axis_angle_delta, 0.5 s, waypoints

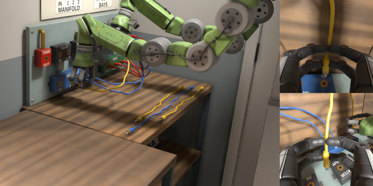R 629 33 199, 8 43 -90, 14 89 44, 0, tips 19 -9 130, 18 7 129, -18 11 128, -18 -13 129. L 641 241 65, -2 10 -99, -8 99 10, 0, tips 18 9 130, 18 -6 129, -18 -12 129, -18 11 129. Base. Camera -218 1524 589, 40 -86 -32, -89 -45 9

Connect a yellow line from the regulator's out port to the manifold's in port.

right position: 3.3 4.2 -2.0; rotation: 0.37 -0.11 0.92 10.4; thumb: 0.0 1.9 -1.5; index: 0.0 -2.6 -2.2; middle: 0.0 -2.5 -1.9; ring: 0.0 2.7 -2.0
left position: 2.2 0.7 -1.2; rotation: 0.07 -0.05 -1.00 5.2; thumb: 0.0 -1.9 -1.5; index: 0.0 2.6 -2.2; middle: 0.0 2.7 -2.1; ring: 0.0 -2.7 -1.9
base: 0.0 0.0 0.0
